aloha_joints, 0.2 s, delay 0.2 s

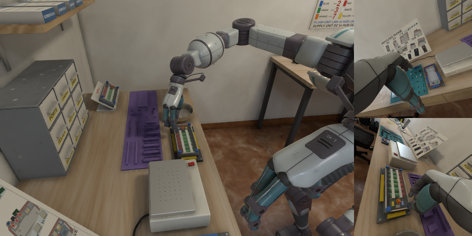R joints 138 79 -112 108 106 -42 -25, 695 -392 67, 6 5 -100, 70 71 7, 12, tips 22 43 153, 34 75 155, 9 75 155. L joints 118 55 -59 127 66 -98 63, 664 189 271, 0 0 -100, -100 0 0, 119, tips 22 14 152, 30 -130 154, 6 -130 154. Torso joints 293. Base. Camera 925 361 621, -26 -79 -56, -95 31 0
[2.054, 0.962, -1.027, 2.210, 1.156, -1.709, 1.099, 1.00, 0.022, 0.014, 0.152, 0.030, -0.130, 0.154, 0.006, -0.130, 0.154, 2.415, 1.382, -1.957, 1.885, 1.846, -0.725, -0.445, 0.10, 0.022, 0.043, 0.153, 0.034, 0.075, 0.155, 0.009, 0.075, 0.155, 0.293, 0.000, 0.000, 0.000]

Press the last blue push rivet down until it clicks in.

[2.055, 0.963, -1.025, 2.212, 1.158, -1.711, 1.100, 1.00, 0.022, 0.014, 0.152, 0.030, -0.130, 0.154, 0.006, -0.130, 0.154, 2.418, 1.389, -1.941, 1.893, 1.847, -0.735, -0.439, 0.12, 0.021, 0.040, 0.154, 0.034, 0.076, 0.155, 0.009, 0.075, 0.155, 0.293, 0.000, 0.000, 0.000]
